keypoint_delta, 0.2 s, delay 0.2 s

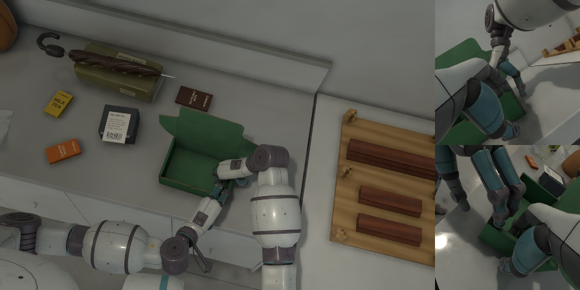R 169 1315 472, 11 99 -3, -97 11 24, 28, tips 21 34 153, 29 81 155, 5 82 154. L 118 1282 386, 30 81 51, -37 59 -72, 73, tips 21 -12 153, 30 -108 154, 6 -103 154. Base. Camera 1342, 8 90 42, 100 -9 0

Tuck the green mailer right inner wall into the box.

R508461500492503500484499506t500500500i501501500m500500500 L505454494493494501483528475t500500500i500540493m500500500 B500500500
